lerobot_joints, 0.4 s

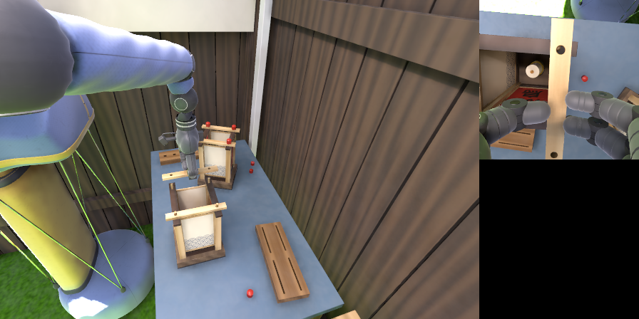R joints 117 53 -120 132 -73 6 69, 566 -291 1092, -1 1 -100, -11 99 1, 14, tips 0 -21 159, 15 16 160, -15 16 160. Torso joints 820. Base. Camera 574 -946 1626, 19 78 -60, 98 -21 5
{"j1.pos": 116.6, "j2.pos": 53.3, "j3.pos": -120.4, "j4.pos": 132.0, "j5.pos": -73.3, "j6.pos": 6.0, "j7.pos": 69.1, "grip.pos": 9, "thumb_x.pos": 0.0, "thumb_y.pos": -21.0, "thumb_z.pos": 159.3, "index_x.pos": 15.2, "index_y.pos": 15.7, "index_z.pos": 160.3, "middle_x.pos": -15.2, "middle_y.pos": 15.8, "middle_z.pos": 159.9, "t1.pos": 820.4, "forward.pos": 0.0, "left.pos": 0.0, "turn_left.pos": 0.0}

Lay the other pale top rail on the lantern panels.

{"j1.pos": 115.0, "j2.pos": 53.9, "j3.pos": -121.0, "j4.pos": 132.2, "j5.pos": -72.9, "j6.pos": 3.7, "j7.pos": 69.7, "grip.pos": 0, "thumb_x.pos": 0.0, "thumb_y.pos": -14.4, "thumb_z.pos": 155.4, "index_x.pos": 15.2, "index_y.pos": 10.0, "index_z.pos": 158.3, "middle_x.pos": -15.2, "middle_y.pos": 9.9, "middle_z.pos": 156.4, "t1.pos": 820.5, "forward.pos": 0.0, "left.pos": 0.0, "turn_left.pos": 0.0}
